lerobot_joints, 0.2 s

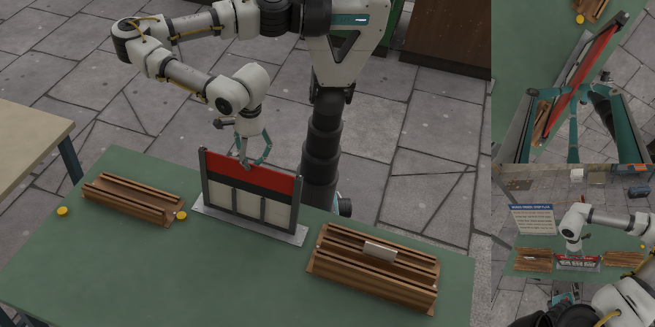R joints 80 76 -83 131 -92 91 75, 312 -263 257, -3 0 -100, -94 34 3, 15, tips 0 -9 200, 14 9 200, -14 9 200. Torso joints 425. Base. Camera 1214 -247 1223, -68 -2 -73, -3 100 0
{"j1.pos": 80.4, "j2.pos": 76.2, "j3.pos": -82.7, "j4.pos": 131.5, "j5.pos": -92.1, "j6.pos": 90.9, "j7.pos": 75.1, "grip.pos": 9, "thumb_x.pos": 0.0, "thumb_y.pos": -9.0, "thumb_z.pos": 199.8, "index_x.pos": 14.2, "index_y.pos": 9.0, "index_z.pos": 199.9, "middle_x.pos": -13.9, "middle_y.pos": 8.8, "middle_z.pos": 199.6, "t1.pos": 424.7, "forward.pos": 0.0, "left.pos": 0.0, "turn_left.pos": 0.0}

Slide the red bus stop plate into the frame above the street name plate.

{"j1.pos": 83.2, "j2.pos": 77.9, "j3.pos": -79.9, "j4.pos": 131.3, "j5.pos": -87.7, "j6.pos": 94.6, "j7.pos": 73.4, "grip.pos": 12, "thumb_x.pos": 0.0, "thumb_y.pos": -13.6, "thumb_z.pos": 199.9, "index_x.pos": 17.7, "index_y.pos": 10.4, "index_z.pos": 199.9, "middle_x.pos": -17.9, "middle_y.pos": 10.3, "middle_z.pos": 199.6, "t1.pos": 424.7, "forward.pos": -0.1, "left.pos": -0.1, "turn_left.pos": 0.0}
